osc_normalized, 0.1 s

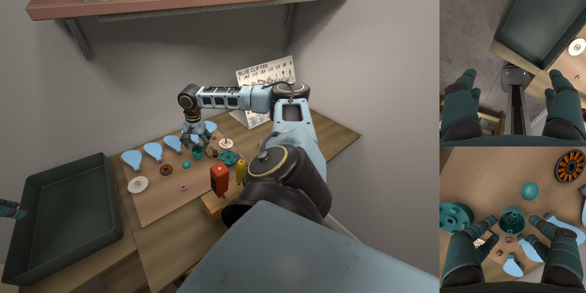R 421 -486 890, 0 0 -100, 96 30 0, 51, tips 19 -33 131, 19 33 131, -19 34 131, -19 -33 131. L 510 47 1080, 0 0 -100, 0 -100 0, 112, tips 19 66 131, 19 -66 131, -19 -66 131, -19 66 131. Base. Head -62 45. Camera 92 -74 1399, 33 -62 -71, -88 -47 0

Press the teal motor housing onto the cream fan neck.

[-0.001, 0.000, -0.043, 0.000, 0.000, 0.000, 0.09, 0.000, 0.000, 0.000, 0.000, 0.000, 0.000, 0.000, 0.000, 0.000, 0.000, 0.000, 0.000, 0.000, 0.000, 0.000, 0.000, 0.000, 0.000, -1.00, 0.000, 0.000, 0.000, 0.000, 0.000, 0.000, 0.000, 0.000, 0.000, 0.000, 0.000, 0.000, 0.000, 0.000, 0.000, 0.000, 0.000]
